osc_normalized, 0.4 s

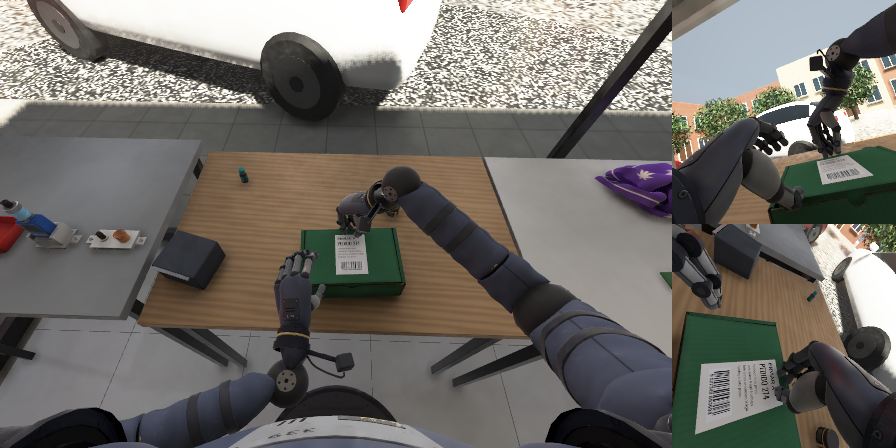R 532 -43 99, -9 -7 -99, 58 81 -11, 13, tips 13 38 124, 21 68 128, 3 62 127, -12 59 122, -27 61 109. L 408 43 135, 80 -25 -54, -59 -23 -77, 62, tips 16 -2 123, 21 -79 125, 4 -79 125, -13 -80 121, -27 -82 110. Base. Head 0 54. Camera 126 0 705, 58 0 -81, 0 -100 0

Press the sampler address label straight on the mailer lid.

[-0.177, -0.013, 0.067, 0.000, 0.000, 0.000, 0.84, 0.000, 0.000, 0.000, 0.000, -0.073, -0.020, 0.002, -0.023, -0.015, 0.000, 0.000, 0.000, 0.000, 0.000, 0.000, -0.013, 0.430, 0.196, 0.000, 0.000, 0.000, -0.06, 0.000, -0.012, 0.001, 0.000, 0.000, 0.000, 0.000, 0.000, 0.000, 0.000, 0.000, 0.000, 0.000, 0.000, 0.000, 0.003, 0.000, 0.000, 0.000, 0.000]
